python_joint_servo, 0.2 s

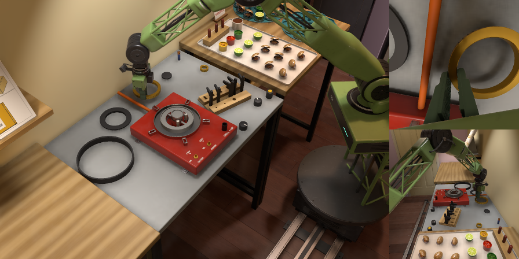R joints 2 49 81 1 50 9, 991 -26 845, 0 1 -100, -20 -98 -1, 13. Torso joints 545. Base. Camera 847 1260 1998, -3 -69 -72, -100 5 0
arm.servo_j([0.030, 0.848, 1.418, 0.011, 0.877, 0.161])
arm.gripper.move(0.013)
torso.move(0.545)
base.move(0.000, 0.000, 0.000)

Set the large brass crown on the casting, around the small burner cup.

arm.servo_j([0.002, 0.802, 1.431, 0.001, 0.909, 0.254])
arm.gripper.move(0.008)
